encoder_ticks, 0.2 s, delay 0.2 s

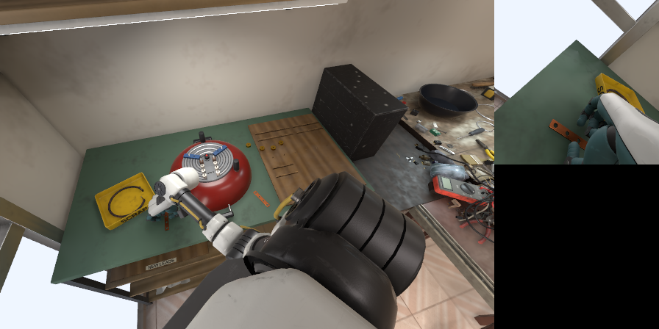R joints 14 -1 85 32 -75 -57, 481 -123 6, 3 5 -100, 56 82 6, 14, tips 17 26 107, 17 67 108, 6 44 74, -10 40 66, -22 39 59. Torso joints 455. Base. Head -51 51. Camera 39 -62 732, 40 -49 -78, -78 -63 0
2205,2035,3013,2416,1189,1395,14,17,26,107,17,67,108,6,44,74,-10,40,66,-22,39,59,455,0,0,2048,1468,2627

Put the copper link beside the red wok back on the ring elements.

2207,2036,2990,2420,1208,1383,14,17,26,107,17,68,108,6,44,74,-10,40,66,-21,39,59,455,0,0,2048,1468,2627
